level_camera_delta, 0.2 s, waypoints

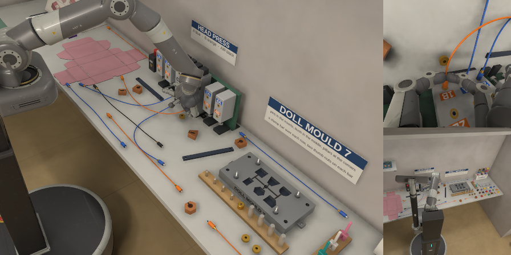R 38 1056 1333, -4 91 41, -62 -34 71, 0, tips 0 -14 160, 30 126 155, 0 8 162, -30 126 155. Base. Camera 1107, 4 66 75, 100 -6 0

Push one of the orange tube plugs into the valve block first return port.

R510495507501500498501t500513491i500500500m500481486r500500500 B500500501
